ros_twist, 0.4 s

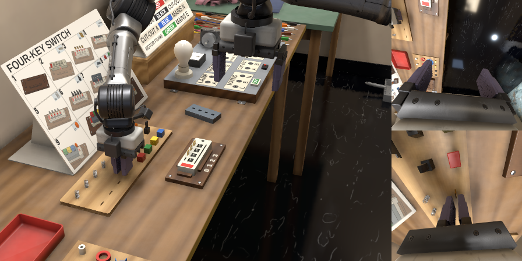R 431 -336 839, -1 0 -100, 0 100 0, 10. L 477 -39 1141, 0 0 -100, 0 100 0, 94. Base. Camera 1263 150 1528, -80 -29 -53, -35 94 0

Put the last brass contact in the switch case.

right_twist: {linear: {x: 0.000, y: 0.000, z: -0.022}, angular: {x: 0.00, y: 0.00, z: 0.00}}
right_gripper: {position: 0.010}
left_twist: {linear: {x: 0.000, y: 0.000, z: 0.000}, angular: {x: 0.00, y: 0.00, z: 0.00}}
left_gripper: {position: 0.094}
cmd_vel: {linear: {x: 0.000, y: 0.000}, angular: {z: 0.000}}
